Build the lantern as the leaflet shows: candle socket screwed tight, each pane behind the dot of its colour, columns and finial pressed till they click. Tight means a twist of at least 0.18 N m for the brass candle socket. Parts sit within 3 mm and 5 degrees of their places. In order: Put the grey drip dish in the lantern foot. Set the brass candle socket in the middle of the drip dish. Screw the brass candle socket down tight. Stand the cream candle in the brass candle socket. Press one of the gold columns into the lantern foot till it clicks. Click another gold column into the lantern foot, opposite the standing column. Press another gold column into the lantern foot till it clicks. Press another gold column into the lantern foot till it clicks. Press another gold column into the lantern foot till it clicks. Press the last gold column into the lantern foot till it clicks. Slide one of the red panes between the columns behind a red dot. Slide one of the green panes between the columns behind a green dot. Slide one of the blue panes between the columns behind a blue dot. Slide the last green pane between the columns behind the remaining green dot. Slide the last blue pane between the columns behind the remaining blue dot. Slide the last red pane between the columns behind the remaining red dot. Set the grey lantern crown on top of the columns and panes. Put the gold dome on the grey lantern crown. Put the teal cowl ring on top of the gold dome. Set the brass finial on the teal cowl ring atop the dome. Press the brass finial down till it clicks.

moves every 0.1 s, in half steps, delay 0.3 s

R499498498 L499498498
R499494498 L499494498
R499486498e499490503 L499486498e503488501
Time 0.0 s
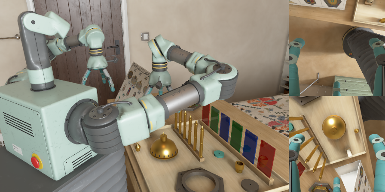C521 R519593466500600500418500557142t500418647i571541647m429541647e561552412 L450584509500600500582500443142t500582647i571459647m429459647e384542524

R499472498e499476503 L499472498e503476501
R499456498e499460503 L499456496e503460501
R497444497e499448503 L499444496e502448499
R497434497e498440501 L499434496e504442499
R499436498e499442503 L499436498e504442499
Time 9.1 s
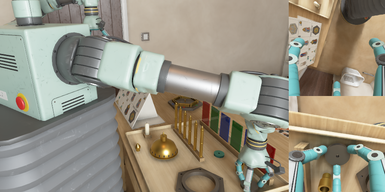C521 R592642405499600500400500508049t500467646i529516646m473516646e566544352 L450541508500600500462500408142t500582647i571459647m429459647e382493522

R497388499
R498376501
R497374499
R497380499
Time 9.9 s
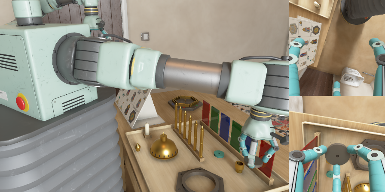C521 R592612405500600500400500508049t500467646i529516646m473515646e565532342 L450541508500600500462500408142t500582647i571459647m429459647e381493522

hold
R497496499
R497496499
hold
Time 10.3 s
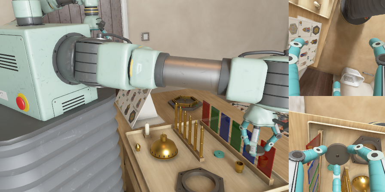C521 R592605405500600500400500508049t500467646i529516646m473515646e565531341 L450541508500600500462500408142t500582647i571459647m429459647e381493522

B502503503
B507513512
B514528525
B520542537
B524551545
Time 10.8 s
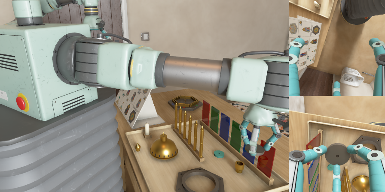C521 R591606407499600500400499507049t500467646i529516646m473515646e565531345 L448540509499600501463500407142t500582647i571459647m429459647e379493523

Rt500507498m509496498 B526555548
B526553547
B523546541
B517534531
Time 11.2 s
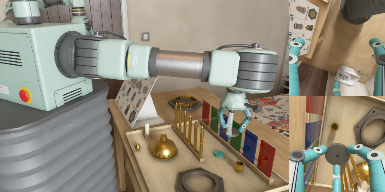C521 R577605446500600499400500495049t500467646i529516646m473515646e559531379 L423541531500600499474499403142t500582647i571459647m429459647e353494534

B509520518
B505508508
B508503504
L505496496500500500500 B516504505
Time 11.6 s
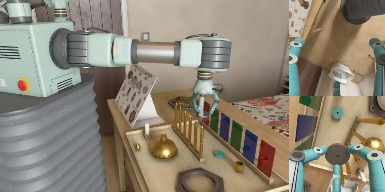C521 R564605473500600499401500487049t500468646i529516646m472516647e553531401 L403541544500600499482499402142t500582647i571459647m429459647e336493540

R499498509500500500500 B526509509
B535513513
B543516516
B548518518
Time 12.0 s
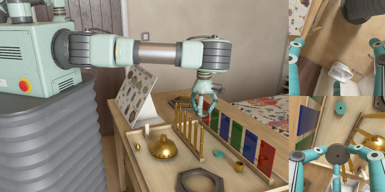C521 R565605477499600500401500485049t500468646i529516646m472516647e553531409 L403540545500600501484501401142t500582647i571459647m429459647e334493543

L499498496 B552519520
B554520521
B555520521
B554520521
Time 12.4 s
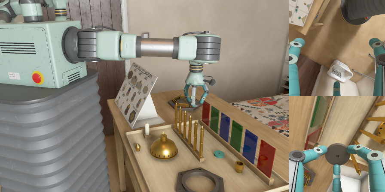C521 R562605506500600499402500481049t500468646i529516646m472516647e554531433 L397541567500600499489499401142t500582647i571459647m429459647e328494557

B552519520
B548517519
B542515516
B535513513
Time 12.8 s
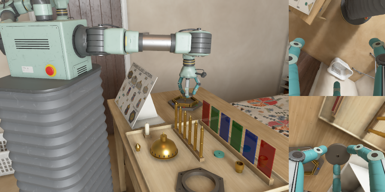C521 R558605541500600500403500474049t500468646i529516646m472516647e554531472 L390541591500600500495500400142t500582647i571459647m429459647e320494580

Ri490496498m510496497 B527510510
B518506507
hold
hold
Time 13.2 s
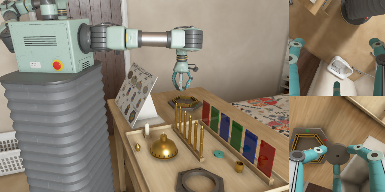C521 R554605563500600499404500471049t500468646i529516646m472516647e553531492 L383541606500600500499500400142t500582647i571459647m429459647e315493592

hold
hold
hold
hold
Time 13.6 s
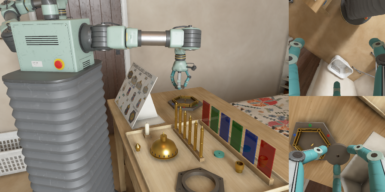C521 R554605564500600500405500470049t500468646i529517647m473516647e553531495 L383541607500600500500500400142t500582647i571459647m429459647e314493594

hold
R497496499
hold
hold
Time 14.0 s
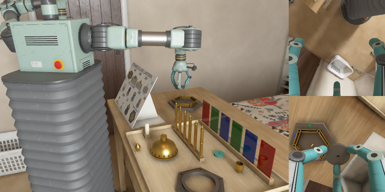C521 R554605565500600499405500470049t500468646i529517647m473516647e553531496 L383541608500600500500500400142t500582647i571459647m429459647e315494594

hold
hold
hold
R505498515
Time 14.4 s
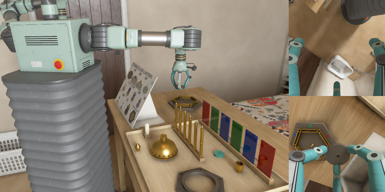C521 R554605565500600500405500470049t500468646i529517647m473516647e553531496 L383541607500600500500500400142t500582647i571459647m429459647e315494594

R513502534500502500500
R525524561
R534548582500504500500
R540568594
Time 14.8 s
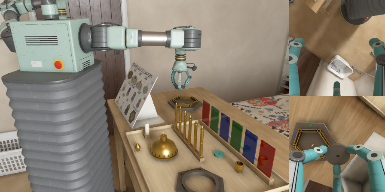C521 R554605566500600500405500470049t500468646i529517647m473516647e553531496 L383541607500600500500500400142t500582647i571459647m429459647e315494594

R540576601500504500500
R538582593
R531584578
R520578550501502497500
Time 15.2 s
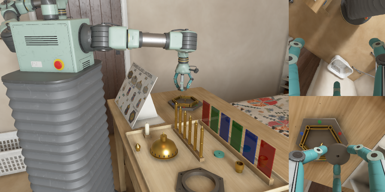C521 R560614579499600499404499472049t500468646i529517647m473516647e551535510 L383541607500600500500500400142t500582647i571459647m429459647e315494594

R509564522
R501538504
R499516498
hold
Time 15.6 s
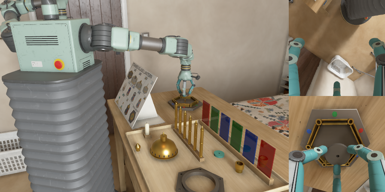C521 R565629592499600499404498473049t500468646i529517647m473516647e543546530 L383541607500600500500500400142t500582647i571459647m429459647e315494594

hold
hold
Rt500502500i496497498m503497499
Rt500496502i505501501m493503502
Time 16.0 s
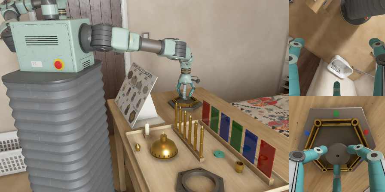C521 R566632592499600499404499473043t500471645i526515646m475514646e543548530 L383541607500600500500500400142t500582647i571459647m429459647e315494594

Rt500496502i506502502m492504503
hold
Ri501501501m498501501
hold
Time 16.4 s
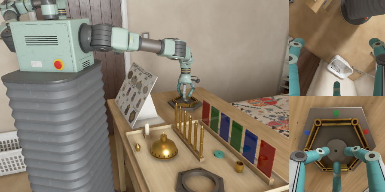C521 R566632592499600499404499473042t500471646i525514646m475514646e543548530 L383541607500600500500500400142t500582647i571459647m429459647e315494594

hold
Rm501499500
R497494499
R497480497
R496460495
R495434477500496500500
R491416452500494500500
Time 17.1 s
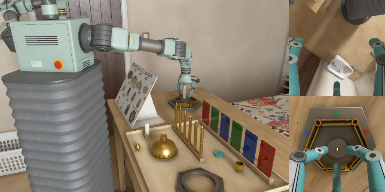C521 R566632592499600499404499473044t500470646i526515647m474515647e543548530 L383541607500600500500500400142t500582647i571459647m429459647e315494594

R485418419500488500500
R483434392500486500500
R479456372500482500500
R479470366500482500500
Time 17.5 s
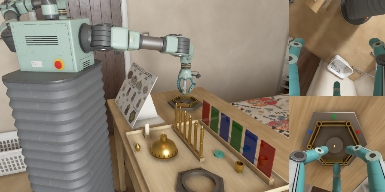C521 R565622588500600499404500471044t500470646i526515647m474515647e546543525 L383541607500600500500500400142t500582647i571459647m429459647e315494594

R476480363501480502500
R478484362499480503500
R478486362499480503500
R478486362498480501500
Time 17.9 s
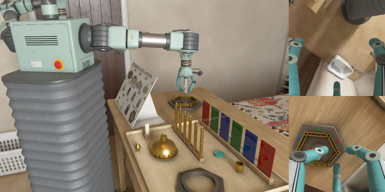C521 R562614565500600500408500461044t500470646i526515647m474515647e552534498 L383541607500600500500500400142t500582647i571459647m429459647e315494594

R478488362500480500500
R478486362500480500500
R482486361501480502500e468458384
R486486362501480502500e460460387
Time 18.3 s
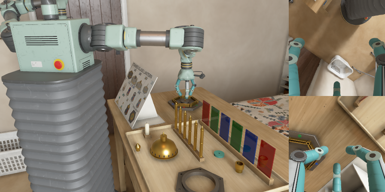C521 R558612543500600500413500450044t500470646i526515647m474515647e551527477 L383541607500600500500500400142t500582647i571459647m429459647e315494594

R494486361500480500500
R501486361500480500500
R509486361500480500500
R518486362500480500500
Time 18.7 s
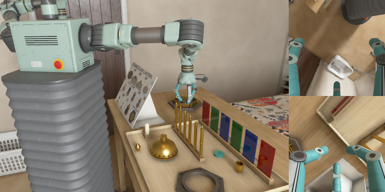C521 R556611520500600500420500441044t500470646i526515647m474515647e545520457 L383541607500600500500500400142t500582647i571459647m429459647e315494594

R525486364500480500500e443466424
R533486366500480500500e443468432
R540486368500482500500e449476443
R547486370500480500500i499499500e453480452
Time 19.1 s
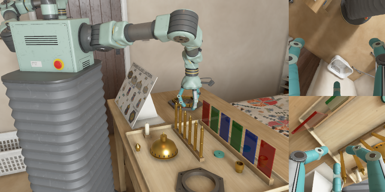C521 R559609497500600500427500431044t500470646i526515647m474515647e535512442 L383541607500600500500500400142t500582647i571459647m429459647e315494594

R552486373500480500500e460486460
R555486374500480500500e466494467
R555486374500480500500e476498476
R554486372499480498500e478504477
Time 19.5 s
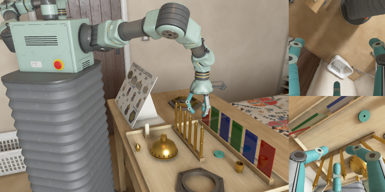C521 R566607475500600500435500424044t500470646i526515647m474515647e526509433 L383541607500600500500500400142t500582647i571459647m429459647e315494594

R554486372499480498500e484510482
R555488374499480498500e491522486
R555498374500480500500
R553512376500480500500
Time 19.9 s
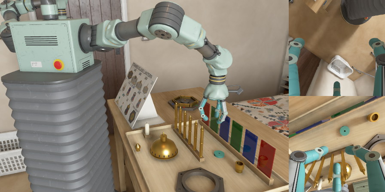C521 R576605454500600500444500417043t500470646i525514647m474515647e522509428 L383541607500600500500500400142t500582647i571459647m429459647e315494594

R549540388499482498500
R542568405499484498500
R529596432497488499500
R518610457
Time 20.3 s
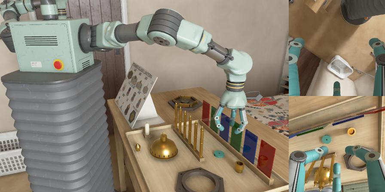C521 R585607434499600501453500412043t500470646i525514647m474515647e523516428 L383541607500600500500500400142t500582647i571459647m429459647e315494594

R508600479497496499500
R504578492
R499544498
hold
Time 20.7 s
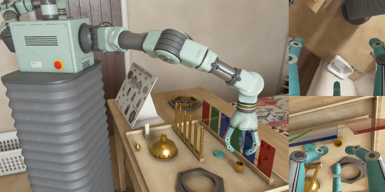C521 R589622425499600501458500409043t500470646i525514647m474515647e527528431 L383541607500600500500500400142t500582647i571459647m429459647e315494594

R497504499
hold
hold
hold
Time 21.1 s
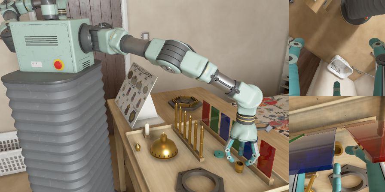C521 R590630425500600500458500409043t500470646i525514647m474515647e529537434 L383541607500600500500500400142t500582647i571459647m429459647e315494594

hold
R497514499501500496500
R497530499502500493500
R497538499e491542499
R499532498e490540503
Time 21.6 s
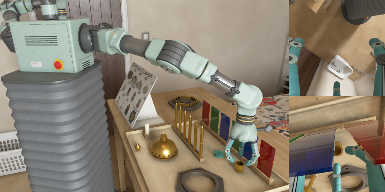C521 R590631425500600500458500409043t500470646i525514647m474515647e529537434 L383541607500600500500500400142t500582647i571459647m429459647e315494594

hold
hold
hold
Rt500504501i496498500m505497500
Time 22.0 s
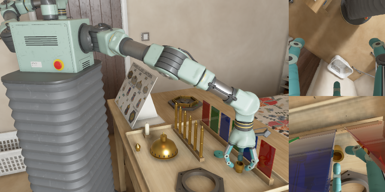C521 R590637425503600501458502409043t500470646i525514647m474515647e527543434 L383541607500600500500500400142t500582647i571459647m429459647e315494594

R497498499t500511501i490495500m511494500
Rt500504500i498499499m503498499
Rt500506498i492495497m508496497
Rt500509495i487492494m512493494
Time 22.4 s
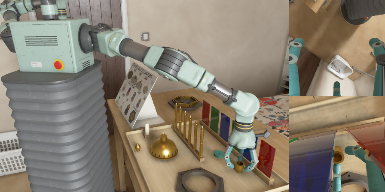C521 R590637425503600501458502409035t500475647i522513647m478512647e527543434 L383541607500600500500500400142t500582647i571459647m429459647e315494594

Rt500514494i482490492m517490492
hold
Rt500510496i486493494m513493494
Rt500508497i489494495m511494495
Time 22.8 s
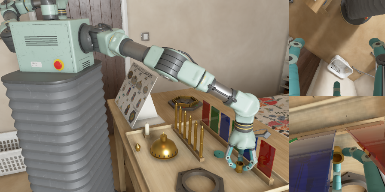C521 R590637425503600501458502409026t500478646i518510646m482510646e528544434 L383541607500600500500500400142t500582647i571459647m429459647e315494594

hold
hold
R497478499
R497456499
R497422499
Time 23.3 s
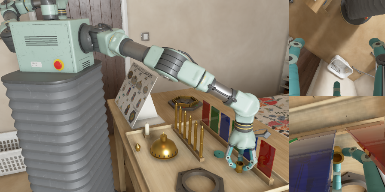C521 R590637425503600501458502409026t500478646i518510646m482510646e528544434 L383541607500600500500500400142t500582647i571459647m429459647e315494594

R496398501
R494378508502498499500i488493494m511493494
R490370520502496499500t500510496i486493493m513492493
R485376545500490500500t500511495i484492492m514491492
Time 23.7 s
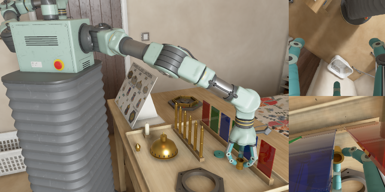C521 R590630425503600501458502409026t500478646i518510646m482510646e526535431 L383541607500600500500500400142t500582647i571459647m429459647e315494594

R476390570500484500500t500512495i484491492m515491492e479408488
R470420598500478500500
R463448614501476502500
R460474626501474502500
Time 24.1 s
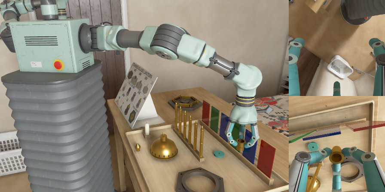C521 R589609429503600501461502408026t500478646i518510646m482510646e523517428 L383541607500600500500500400142t500582647i571459647m429459647e315494594

R457490629501472502500
R457496631502472499500e517484520
R457500631502470499500e522492524
R457500631502472499500e531498532
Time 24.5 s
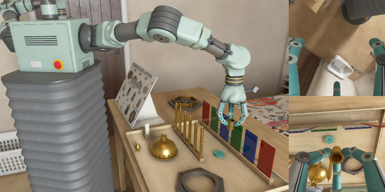C521 R583601448502600501474501403026t500478646i518510646m482510646e523509429 L383541607500600500500500400142t500582647i571459647m429459647e315494594

R457500631501470502500e538500541
R459498630501472502500e542502546
R460498634501472502500e545508551
R464498633502472499500
